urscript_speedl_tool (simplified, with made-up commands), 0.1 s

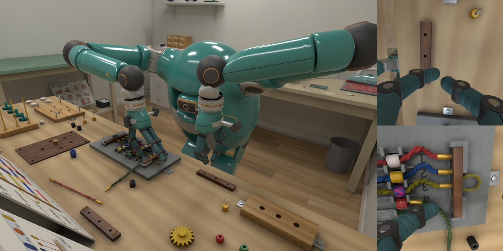R -127 393 634, 11 99 -8, 79 -14 -60, 86, tips 0 -10 144, 12 82 143, -12 103 128. L 67 341 540, 4 100 6, -61 7 -79, 48, tips 0 9 145, 12 -9 146, -12 -103 128. Base. Camera 434, 2 42 91, 100 -4 0

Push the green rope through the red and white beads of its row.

right: speedl(in_tool([0.009, -0.023, 0.021, 0.00, 0.00, 0.00]), a=5)
right: rq_move(82)
right: set_thumb([0.000, 0.000, 0.000])
right: set_index([0.000, 0.000, 0.000])
right: set_middle([0.000, 0.000, 0.000])
left: speedl(in_tool([0.000, 0.000, 0.000, 0.00, 0.00, 0.00]), a=5)
left: rq_move(157)
left: set_thumb([0.000, 0.000, 0.000])
left: set_index([0.000, 0.000, 0.000])
left: set_middle([0.000, 0.000, 0.000])
set_base([0.000, 0.000, 0.00])
